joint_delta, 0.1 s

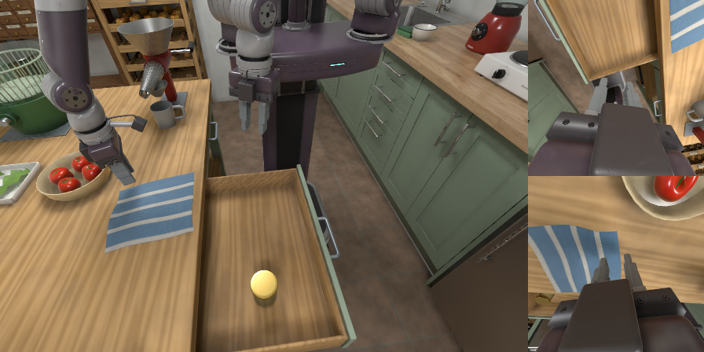R joints 49 50 8 95 0 28 21, 335 -508 955, -2 3 -100, -94 -33 1, 30. L joints -55 34 14 93 -1 34 27, 320 -178 1052, 6 -7 -100, -48 -88 3, 32. Torso joints 825. Camera 799 -201 1381, -69 6 -72, 12 99 -4

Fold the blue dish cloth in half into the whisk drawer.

R525540479432494532544500 L452579488412506493438500
